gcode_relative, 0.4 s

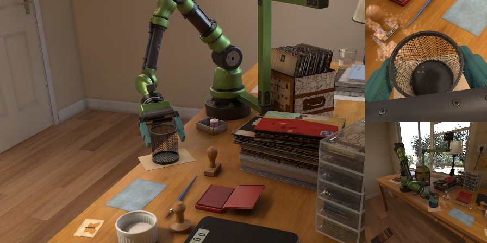R 338 284 69, 1 82 -58, 100 -1 1, 94. Camera 696 1487 600, -30 -88 -36, -94 35 -6

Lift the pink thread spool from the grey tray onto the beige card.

G91 G1 X-1.1 Y-21.4 Z48.0
